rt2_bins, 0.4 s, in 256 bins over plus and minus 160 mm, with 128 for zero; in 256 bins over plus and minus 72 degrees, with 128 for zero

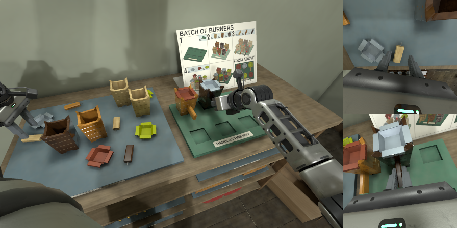R 619 88 925, 50 52 -69, 71 -70 -1, 13. L 203 629 922, 0 0 -100, -86 -52 0, 46. Base. Head 26 45. Camera 113 36 1339, 63 32 -71, 45 -90 0

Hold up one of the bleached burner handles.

0 128 128 118 128 128 129 255 130 127 98 128 128 127 149 128 128 128 128 128
